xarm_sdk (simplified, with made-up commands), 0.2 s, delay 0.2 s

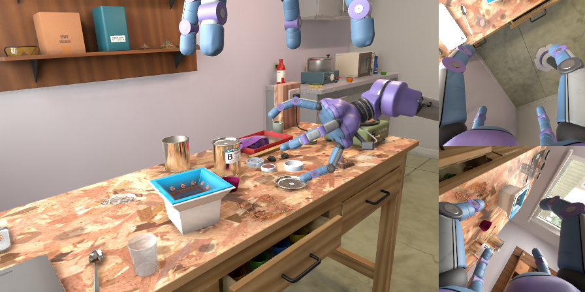R 677 -358 176, 90 21 -39, 44 -27 86, 158, tips 0 -88 179, 89 0 178, 0 89 178, -89 0 178. L 737 25 430, 0 0 -100, -39 -92 0, 195, tips 0 110 179, 110 0 179, 0 -110 179, -110 0 179. Camera 729 423 421, 16 -94 -30, -99 -15 -5
right.set_servo_cartesian([677.4, -358.1, 176.4, 114.3, -19.7, 94.7])
right.set_gripper_position(686)
right.move_thumb(0.0, -88.4, 178.8)
right.move_index(88.9, 0.0, 178.5)
right.move_middle(0.0, 88.9, 178.5)
right.move_ring(-88.9, 0.0, 178.5)
left.set_servo_cartesian([737.1, 24.7, 430.4, -179.9, 0.0, -23.1])
left.set_gripper_position(850)
left.move_thumb(0.0, 109.8, 178.8)
left.move_index(109.9, 0.0, 178.8)
left.move_middle(0.0, -109.9, 178.8)
left.move_ring(-109.9, 0.0, 178.8)

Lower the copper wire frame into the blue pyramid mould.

right.set_servo_cartesian([714.1, -362.9, 132.5, 132.5, -23.3, 93.8])
right.set_gripper_position(688)
right.move_thumb(0.0, -89.2, 178.2)
right.move_index(89.2, 0.0, 178.4)
right.move_middle(0.0, 89.2, 178.4)
right.move_ring(-89.2, 0.0, 178.4)
left.set_servo_cartesian([737.2, 24.6, 430.4, -180.0, -0.1, -23.1])
